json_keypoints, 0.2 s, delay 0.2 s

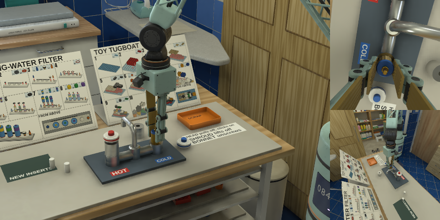R 497 -442 99, -1 0 -100, 6 -100 0, 33. Camera 1171 810 886, -44 -78 -44, -87 49 1
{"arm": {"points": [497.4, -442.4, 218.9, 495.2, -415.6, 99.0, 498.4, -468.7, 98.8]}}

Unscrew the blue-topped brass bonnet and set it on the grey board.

{"arm": {"points": [499.3, -442.8, 221.0, 483.9, -426.5, 101.1, 514.0, -459.1, 100.9]}}
